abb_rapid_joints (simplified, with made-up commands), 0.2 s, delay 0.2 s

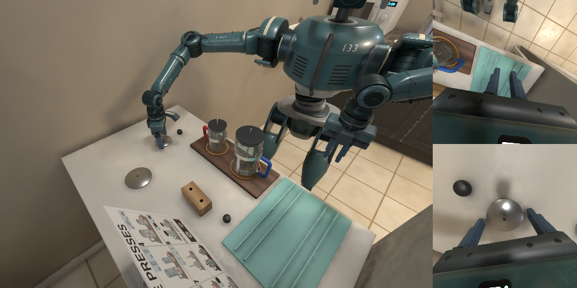R joints 85 68 -112 74 -85 64 -122, 450 -506 820, -1 0 -100, 79 61 -1, 92. L joints 126 38 -124 126 -71 67 -107, 348 141 1000, -1 0 -100, 4 100 0, 22. Torso joints 405. Base. Camera 873 79 1424, -60 -41 -68, -56 83 0
T_ROB_R: MoveAbsJ [84.7,68.1,-112.0,74.2,-84.5,64.0,-122.1], v10, fine, tool0;
T_ROB_R: g_MoveTo 91.7;
T_ROB_L: MoveAbsJ [125.9,37.9,-123.6,125.8,-71.4,67.0,-106.5], v10, fine, tool0;
T_ROB_L: g_MoveTo 22.0;
Set_torso [404.6];
Set_base [0.0,0.0,0.0];

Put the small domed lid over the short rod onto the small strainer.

T_ROB_R: MoveAbsJ [83.7,67.6,-112.1,73.6,-84.3,62.9,-122.3], v20, fine, tool0;
Set_base [0.0,-0.2,0.0];
